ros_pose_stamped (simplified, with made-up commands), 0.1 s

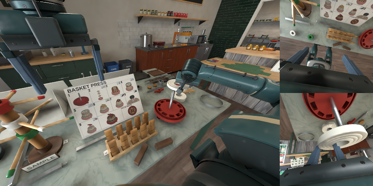R 391 -537 251, 36 -61 -71, 86 51 -1, 42. L 352 -12 430, 0 0 -100, 0 -100 0, 110. Base. Camera 105 -45 530, 71 -42 -56, -51 -86 0
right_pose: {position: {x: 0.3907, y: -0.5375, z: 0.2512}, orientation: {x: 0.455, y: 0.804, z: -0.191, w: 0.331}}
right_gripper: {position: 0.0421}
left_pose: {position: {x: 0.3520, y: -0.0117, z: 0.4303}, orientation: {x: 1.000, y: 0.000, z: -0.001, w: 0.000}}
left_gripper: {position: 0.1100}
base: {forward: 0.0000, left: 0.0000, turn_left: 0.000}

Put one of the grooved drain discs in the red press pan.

right_pose: {position: {x: 0.3816, y: -0.5191, z: 0.2382}, orientation: {x: 0.457, y: 0.804, z: -0.190, w: 0.329}}
right_gripper: {position: 0.0325}
left_pose: {position: {x: 0.3523, y: -0.0118, z: 0.4301}, orientation: {x: 1.000, y: 0.000, z: 0.000, w: 0.000}}
